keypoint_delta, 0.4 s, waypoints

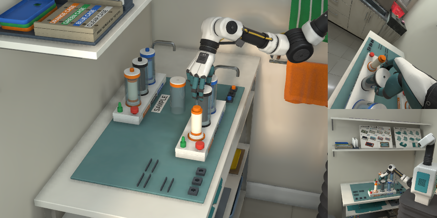R 126 903 1621, 0 100 1, -49 1 -87, 50, tips 14 15 124, 24 80 125, 6 80 125, -10 40 61, -21 40 55. Base. Camera 1889, 0 51 86, 100 1 0

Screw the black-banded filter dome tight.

R500499499521501447479500553t503525495i498486498m500487497r500500497l500501498 B500500500
